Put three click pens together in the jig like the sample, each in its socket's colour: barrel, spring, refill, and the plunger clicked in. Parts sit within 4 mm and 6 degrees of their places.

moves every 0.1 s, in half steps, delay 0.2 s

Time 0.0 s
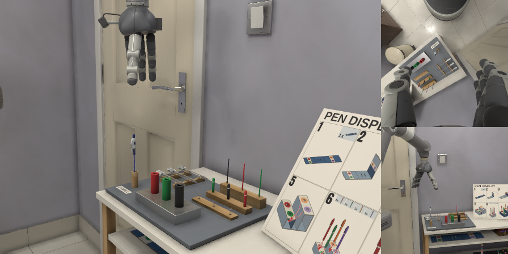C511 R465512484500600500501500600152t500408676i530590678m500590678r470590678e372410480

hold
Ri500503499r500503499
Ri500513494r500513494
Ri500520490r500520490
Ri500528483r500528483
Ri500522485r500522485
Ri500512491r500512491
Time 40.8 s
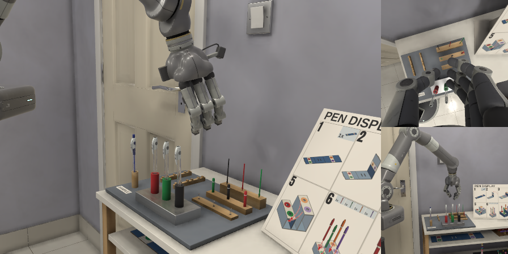C511 R509536450527595513534503406013t500479675i530515677m500516678r470515677e411419472

R500532509491504519500
R499552512494502516500
R499568507495502513500t500500501i500502500m500502500r500502500
R499576498493502510500i500502501r500502501
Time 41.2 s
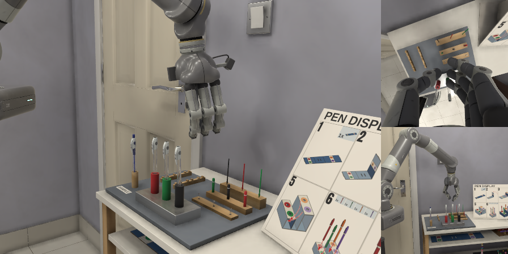C511 R508543452513599506531502405010t500481674i530515677m500515678r470515677e419425477

R500578496494502507500
R499578494497500508500m500501501
R499578494497500508500
R501574493496502506500
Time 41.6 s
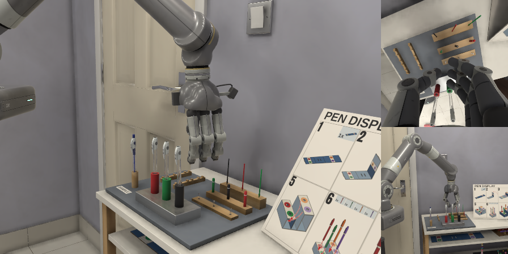C511 R508560451505600502530501405013t500481676i530517678m500517678r470517678e428435478

R500556496496502506500
R500538496
R499520498498500501500
hold
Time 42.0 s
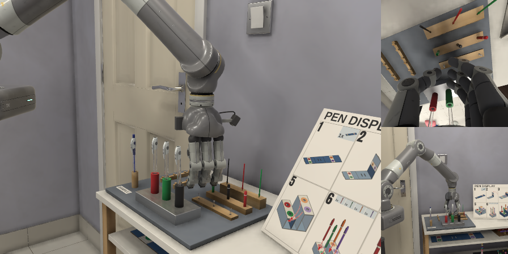C511 R508573450501600500529500404013t500481676i530517678m500517678r470517678e434444478

R500500500
hold
hold
hold
hold
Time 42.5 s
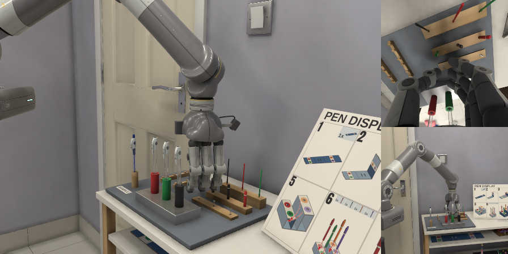C511 R508574450501600499529499404013t500481676i530517678m500517678r470517678e435444478

R498512501
R498522501
R499524503
R501518502
R500516500
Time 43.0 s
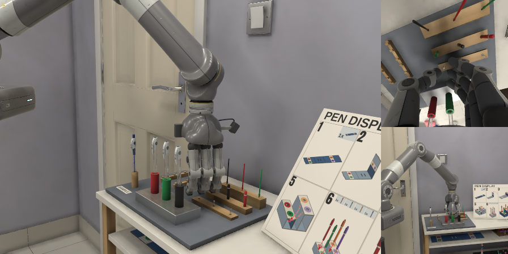C511 R508577450500600499529499404013t500481676i530517678m500517678r470517678e436446478

R500514500
R500508500
hold
hold
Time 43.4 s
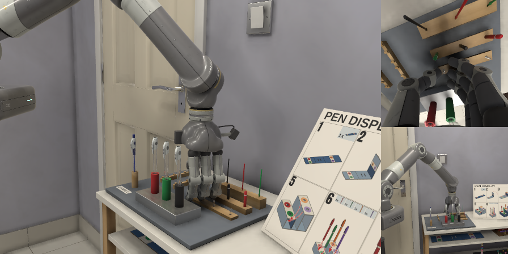C511 R508580450500600499529499404013t500481676i530517678m500517678r470517678e437448478

Rt500504501i500494500m500494500r500494500
hold
Rt500505500i500494500m500494500r500494500
Rt500506500i500494500m500494500r500494500
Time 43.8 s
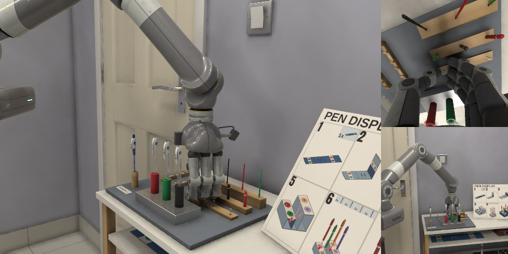C511 R508580450501600499529499404010t500482676i530514679m500515679r470514679e437448478

Rt500502499i500499499m500499499r500499499
Rt500505498i500499499m500498499r500499499
Rt500507497i500499499m500497498r500499499
hold
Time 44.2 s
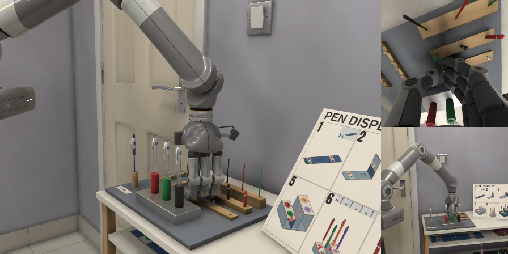C511 R508580450501600499529499404003t500484677i530509678m500511679r470509678e437448478

Rt500506497
hold
hold
R501490497
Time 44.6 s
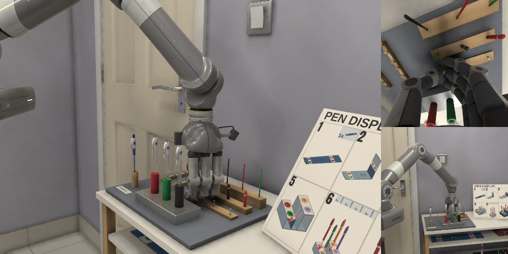C511 R508580451501600500529500404002t500485676i530508677m500511678r470508677e437448478

R501480497
R498468501i500499500m500496499r500499500
R495460502t500504499m500495498
R492438506497500499500
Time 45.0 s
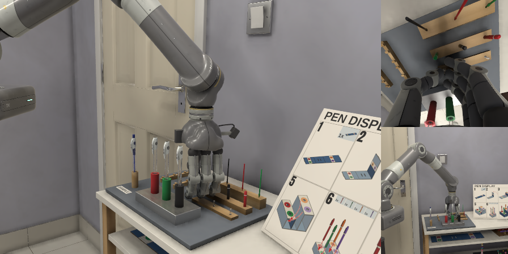C511 R508577450501600499529499404001t500487675i530508677m500511678r470508677e435445478

R488416507496500500500
R484400509496500500500
R483396510496500500500m500494498
R482394508496500500500
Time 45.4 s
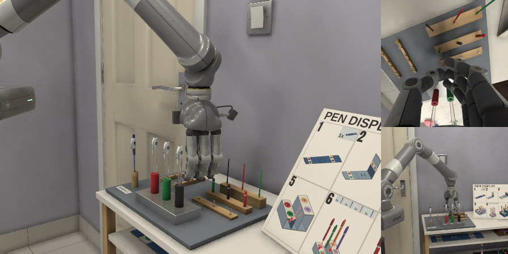C511 R506562451502600497529497404001t500487675i530507677m500511678r470507677e428434482

R475400507496500500500
R453422499494500501500
R435446492494500501500
R424474486493502499500
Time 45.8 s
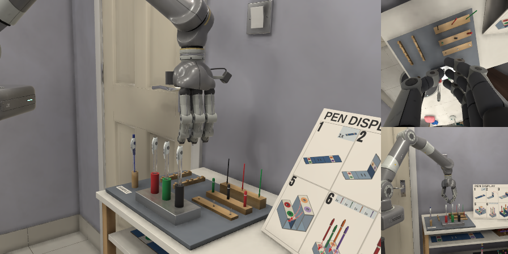C511 R501540453503600494529493404001t500487675i530507677m500511678r470507677e415422486

R423494484493500499500
R437504486494500501500
R457504491
R478502494
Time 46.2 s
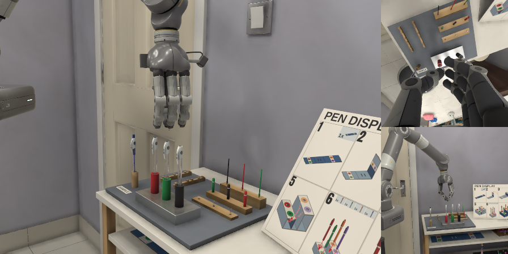C511 R484535450505599489529488405001t500487675i530507677m500511678r470507677e402413487

R492500497498500501500
hold
hold
hold
